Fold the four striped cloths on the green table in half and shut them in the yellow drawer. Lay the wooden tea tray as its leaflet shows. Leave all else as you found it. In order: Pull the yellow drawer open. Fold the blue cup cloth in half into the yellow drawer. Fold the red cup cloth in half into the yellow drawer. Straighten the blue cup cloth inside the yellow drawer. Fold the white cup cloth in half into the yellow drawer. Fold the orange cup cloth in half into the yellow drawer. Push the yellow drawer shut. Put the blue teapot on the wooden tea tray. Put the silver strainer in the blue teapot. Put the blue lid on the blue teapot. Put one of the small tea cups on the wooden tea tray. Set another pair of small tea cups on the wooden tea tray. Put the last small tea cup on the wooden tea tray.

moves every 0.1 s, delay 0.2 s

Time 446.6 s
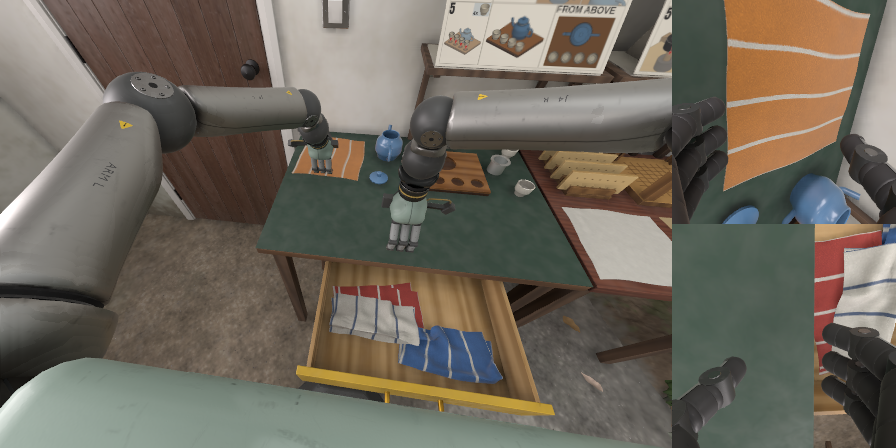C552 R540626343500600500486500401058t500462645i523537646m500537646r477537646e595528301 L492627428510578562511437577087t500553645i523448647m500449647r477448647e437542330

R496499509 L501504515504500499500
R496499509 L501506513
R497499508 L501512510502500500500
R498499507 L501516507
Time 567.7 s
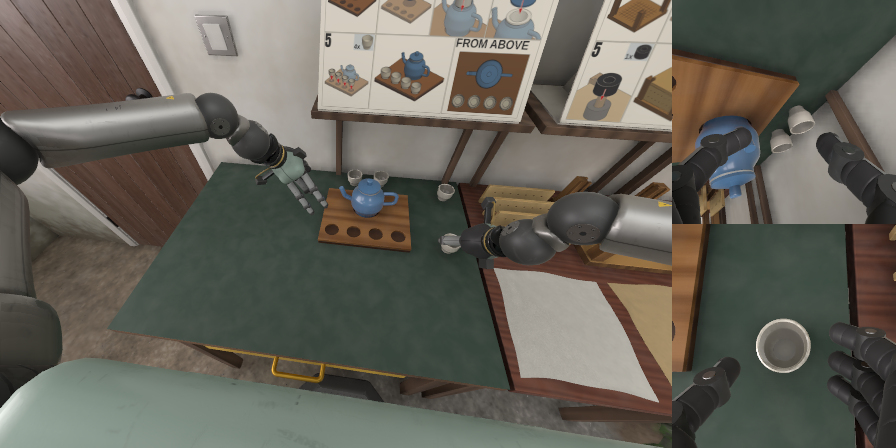C552 R581633340504582557600500494067t500457645i523542647m500542646r477541647e636544260 L481618386544580541470470590049t500534645i523398630m500467647r477398629e389544314

R500507503 L498505509495494493500
R500507504 L498505509495494493500
R500507504e497500507 L499504508495495493500e504504502
R499507503 L498504509496495494500
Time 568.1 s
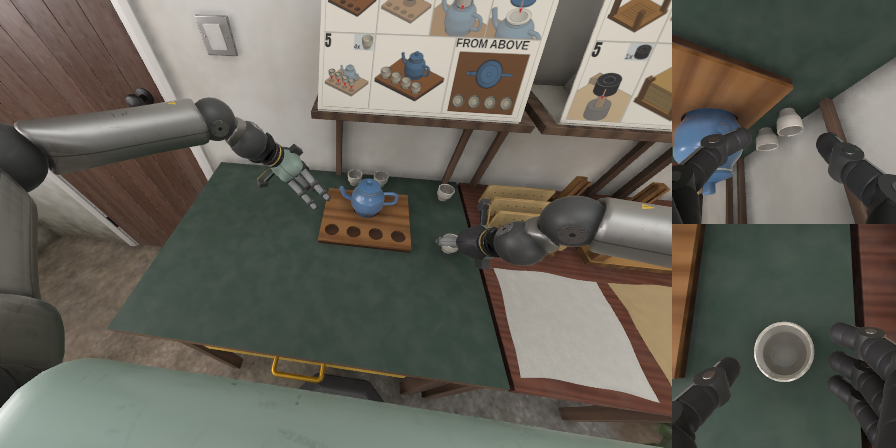C552 R581636342504582557600500494067t500457645i523542647m500542646r477541647e636545262 L480621391548578540458481589049t500534645i523398630m500467647r477398629e389548315

R500505502 L498504508496495494500
R500505502 L499505507496495494500
R500505502 L499504507496495495500
R499504501 L500503507497496495500
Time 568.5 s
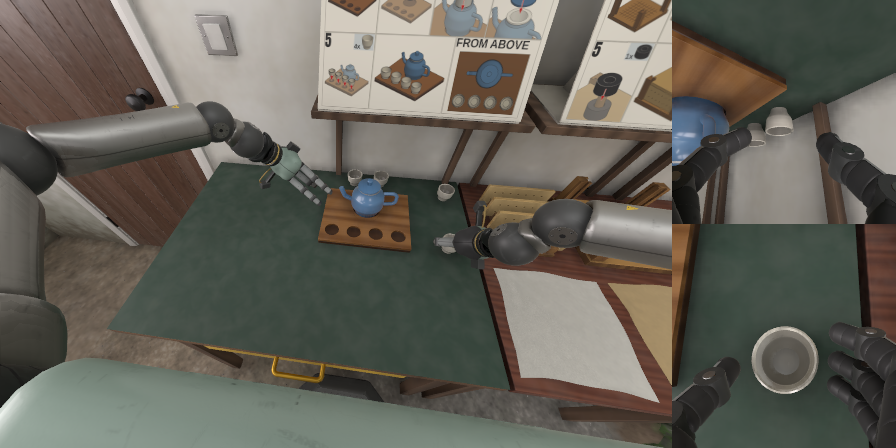C552 R581639344504582557600500494067t500457645i523542647m500542646r477541647e635546264 L480623395553576538450492586049t500534645i523398630m500467647r477398629e390550315

L500502503498497497500
R500500500
hold
R500499499 L499499499
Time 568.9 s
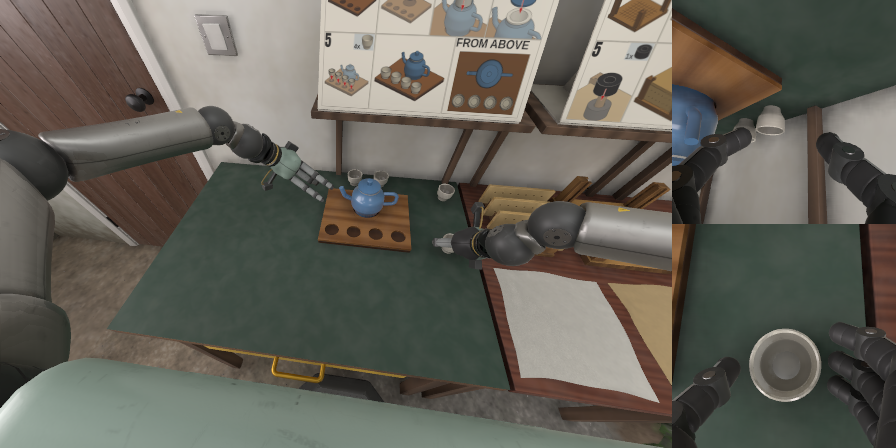C552 R581641344504582557600500494067t500457645i523542647m500542646r477541647e635547265 L480625398555574537444500583049t500534645i523398630m500467647r477398629e391552316

Rt500501500i500499500m500498500r500498500
Rt500505500i500495500m500495500r500495500
Rt500508500i500492500m500491500r500491500 L500499499
Rt500511500i500489500m500489500r500489500
Rt500503500i500499500m500499500r500498500
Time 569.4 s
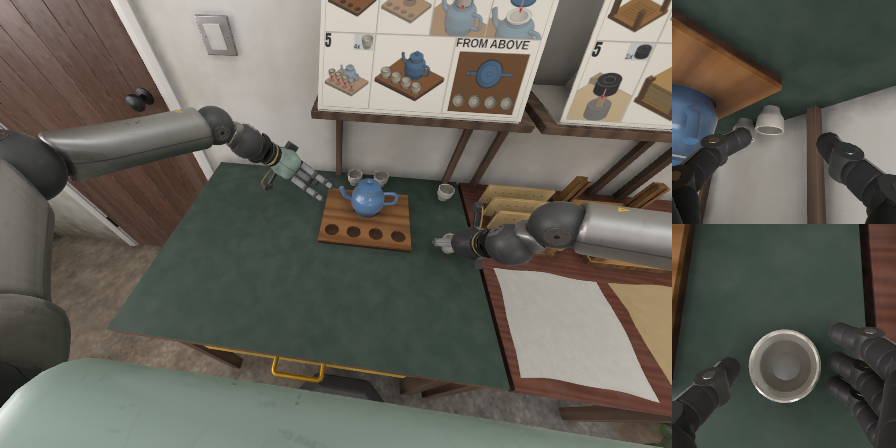C552 R581641345504582557600500494065t500457645i523541647m500540647r477540647e635547265 L480625398555574537444500583049t500534645i523398630m500467647r477398629e391552316

Rt500507499i500497500m500497500r500497500
Rt500502500i500498500m500498500r500498500
Ri500499500m500499500r500499500
Rt500504499i500497499m500498499r500497499
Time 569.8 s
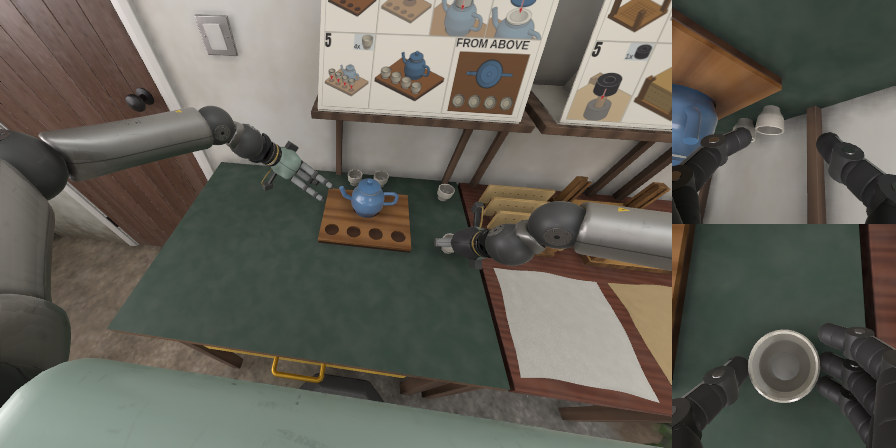C552 R581641345504582557600500494050t500466645i523534647m500533647r477533647e635547265 L480625398555574537444500583049t500534645i523398630m500467647r477398629e391552316

Rt500508498i500496499m500496499r500496499
Rt500509498i500495499r500496499
Rm500495500
Rt500507499i500496500m500492500r500497500
Rm500491499r500497500
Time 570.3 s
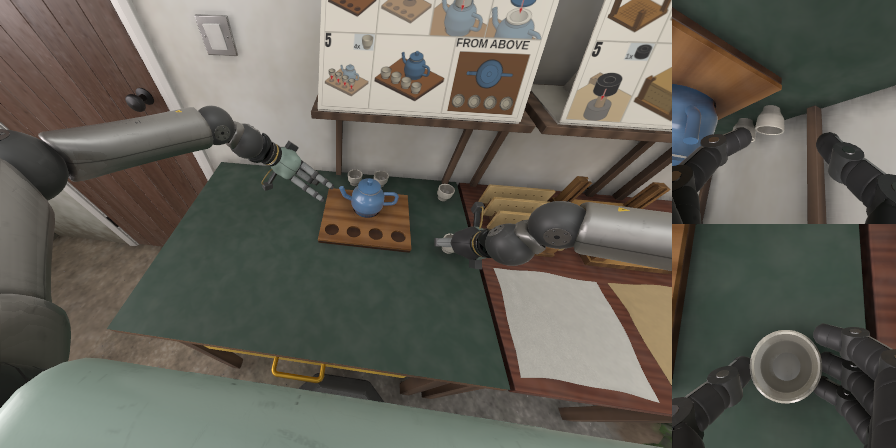C552 R581641345504582557600500494046t500469644i523530646m500533646r477529646e635547265 L480625398555574537444500583049t500534645i523398630m500467647r477398629e391552316

Rm500492499
Rt500504500i500499500m500494499r500499500 Lm500499500
Rr500499500 Lt500506502i500504503m500494501r500504503
Ri500501500 Lt500520504i500512509m500481503r500513510
Lt500533502i500519513m500472502r500522515
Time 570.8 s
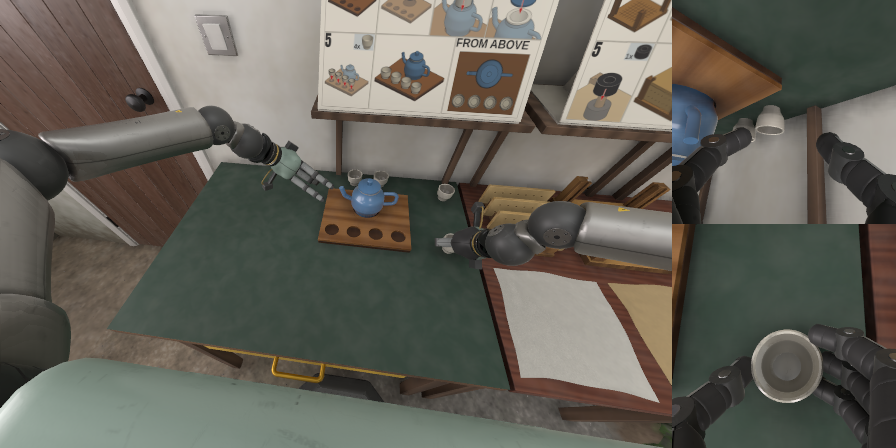C552 R581641345504582557600500494045t500470645i523527646m500533647r477527646e635547265 L480625398555574537444500583049t500534645i523398630m500467647r477398629e391552316

Lt500533500i500524514m500465499r500524515
Lt500528496r500518510
Lm500485497
hold
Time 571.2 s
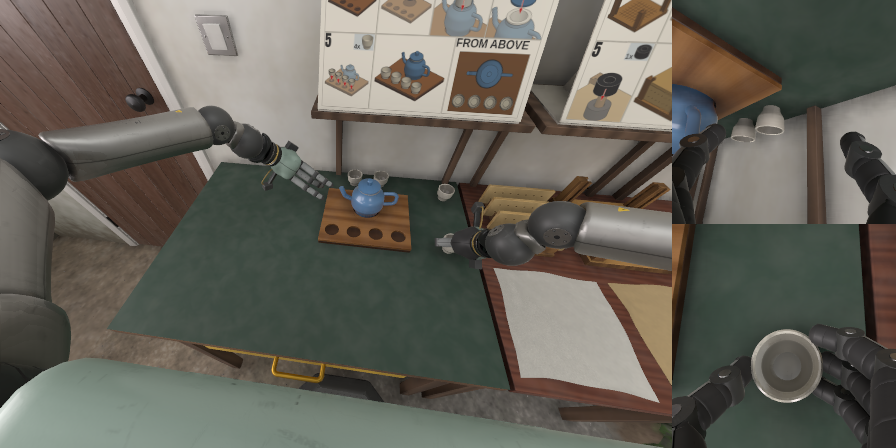C552 R581641345504582557600500494046t500470645i523527646m500533647r477527646e635547265 L480625398555574537444500583101t500560649i523414641m500441650r477415642e391552316

Lt500503499
R500498499t500504499 Lt500500499i500503500m500501499r500503500
R499492499t500502499m500495499 Lt500495500i500506500m500505500r500506500
R498485499i500501500r500501500 Lt500492500i500509500m500508500r500509500
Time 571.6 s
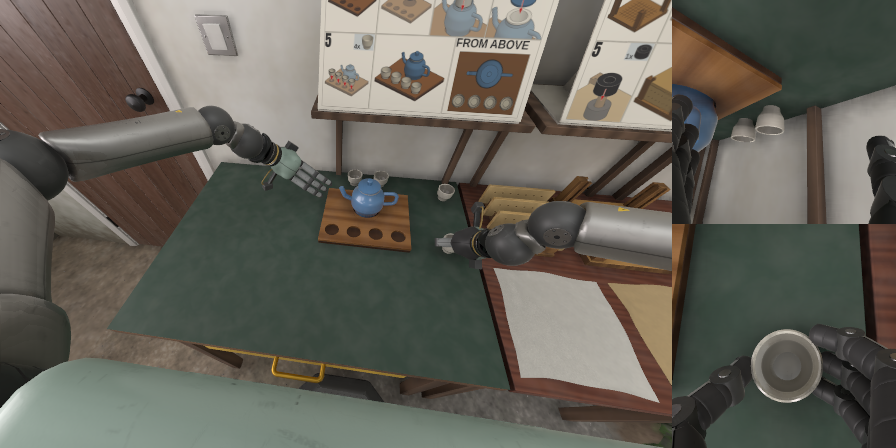C552 R581641345504582557600500494046t500470645i523528646m500533647r477527646e635547265 L480625398555574537444500583126t500575645i523425647m500427647r477425647e391552316

R497484500t500501499 Lt500490500i500510500m500510500r500510500
R495487500t500501500m500496499 Lt500490500i500510500m500510500r500511500
R490490500i500501500 Lt500492500i500511500m500511500r500511500
R485492501t500503500m500495499r500499500 Lt500493500i500511500m500511500r500511500
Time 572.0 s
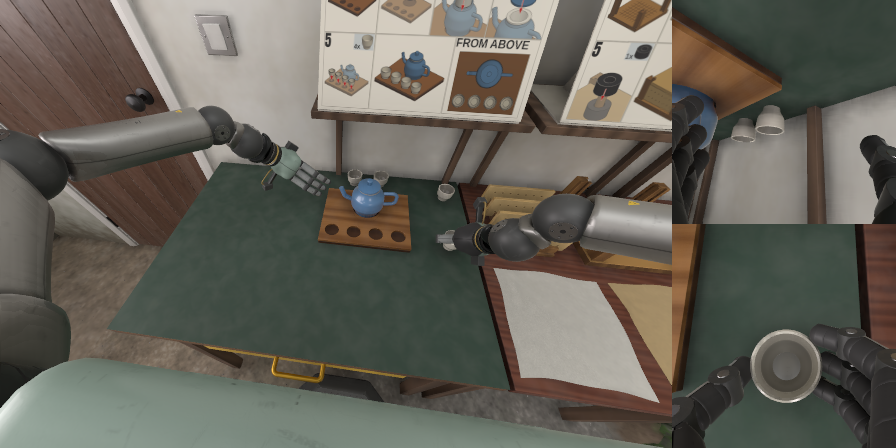C552 R580637345503582558600500494046t500469645i523528646m500533647r477528646e635545265 L480625398555574537444500583115t500568645i523435647m500435647r477434647e391552316

R479493502t500505499i500499500m500495499 Lt500494500i500511500m500511500r500511500
R474494502t500506499 Lt500494500i500511500m500511500r500511500
R471496502t500505499e479491529 Lt500493500i500511500m500511500r500511500
R470497502t500504499 Lt500492499i500504500m500504500r500504500
